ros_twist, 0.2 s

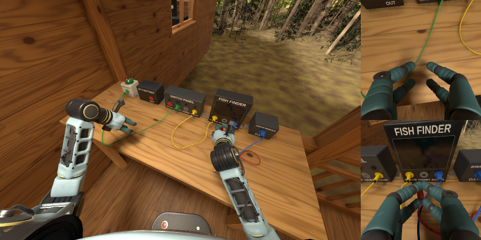R 492 -168 109, 86 -23 -45, -28 -96 -6, 0, tips 19 -2 131, 19 7 133, -19 10 132, -19 -7 131. L 480 279 114, 44 -23 -87, -47 -89 0, 20, tips 19 18 131, 19 -18 131, -19 -18 131, -19 18 131. Base. Camera 131 7 565, 67 5 -74, 8 -100 0

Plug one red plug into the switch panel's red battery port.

right_twist: {linear: {x: 0.047, y: 0.008, z: -0.023}, angular: {x: -0.19, y: -0.06, z: -0.36}}
right_gripper: {position: 0.000}
right_thumb: {thumb_x: 0.000, thumb_y: 0.000, thumb_z: 0.000}
right_index: {index_x: 0.000, index_y: 0.000, index_z: 0.000}
right_middle: {middle_x: 0.000, middle_y: 0.000, middle_z: 0.000}
right_ring: {ring_x: 0.000, ring_y: 0.000, ring_z: 0.000}
left_twist: {linear: {x: 0.000, y: 0.000, z: 0.000}, angular: {x: 0.00, y: 0.00, z: 0.00}}
left_gripper: {position: 0.019}
left_thumb: {thumb_x: 0.000, thumb_y: 0.000, thumb_z: 0.000}
left_index: {index_x: 0.000, index_y: 0.000, index_z: 0.000}
left_middle: {middle_x: 0.000, middle_y: 0.000, middle_z: 0.000}
left_ring: {ring_x: 0.000, ring_y: 0.000, ring_z: 0.000}
cmd_vel: {linear: {x: 0.000, y: 0.000}, angular: {z: 0.00}}
